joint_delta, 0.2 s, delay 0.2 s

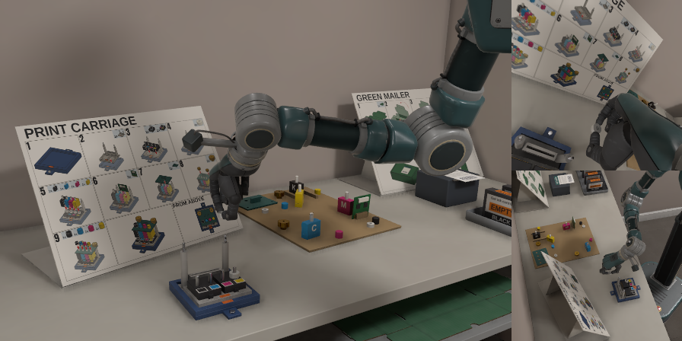R joints 16 17 -39 100 -13 -93 77, 503 -108 105, 1 0 -100, 76 -65 0, 5, tips 18 32 106, 18 60 108, 6 43 68, -10 41 61, -21 40 55. Torso joints 911. Base. Camera 53 692 445, 42 -87 -26, -90 -44 1

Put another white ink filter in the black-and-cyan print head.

R533342448371401381672498t499502500i500498499m500500500r500500500l500500500 B500500500
